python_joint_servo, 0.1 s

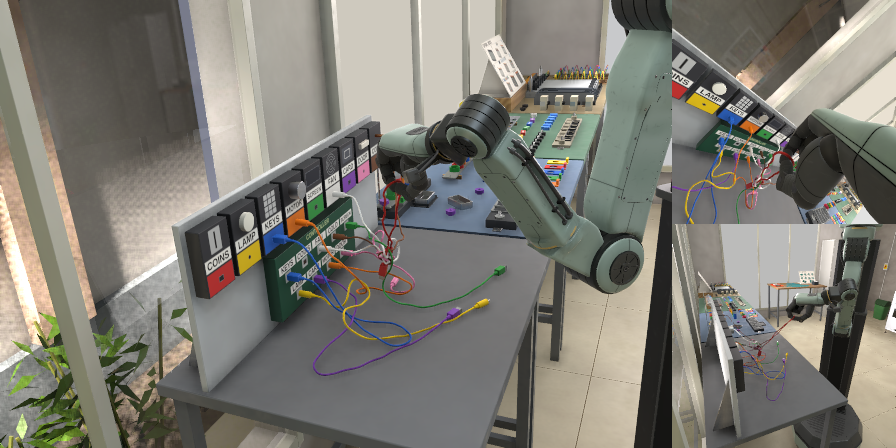R joints -2 5 138 -71 -108 28, 426 -202 1194, -5 -48 -88, 23 -86 45, 0, tips 20 50 129, 25 61 131, 8 54 76, -13 52 68. Torso joints 778. Base. Camera 825 768 1550, -26 -89 -36, -95 31 -8
arm.servo_j([-0.031, 0.096, 2.410, -1.239, -1.877, 0.496])
arm.gripper.move(0.000)
arm.move_thumb(0.020, 0.050, 0.129)
arm.move_index(0.025, 0.061, 0.131)
arm.move_middle(0.008, 0.054, 0.076)
arm.move_ring(-0.013, 0.052, 0.068)
torso.move(0.778)
base.move(0.000, 0.000, 0.000)

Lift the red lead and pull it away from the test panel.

arm.servo_j([-0.020, 0.095, 2.430, -1.245, -1.875, 0.477])
arm.move_thumb(0.027, 0.074, 0.113)
arm.move_index(0.031, 0.039, 0.113)
